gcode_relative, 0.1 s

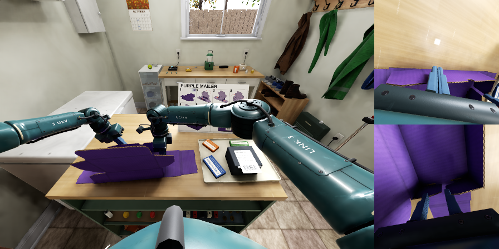R 475 67 78, -12 1 -99, 99 -2 -12, 36. L 579 276 60, 9 -34 -94, -2 -94 34, 0. Base. Camera 112 -8 540, 78 -7 -62, -9 -100 0

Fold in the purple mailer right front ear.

T1 G91 G1 X0.0 Y0.0 Z0.0 A0.0 B0.0 C0.0 S38.7
T2 G91 G1 X3.3 Y10.8 Z-1.1 A0.1 B-0.2 C0.0 S5.0
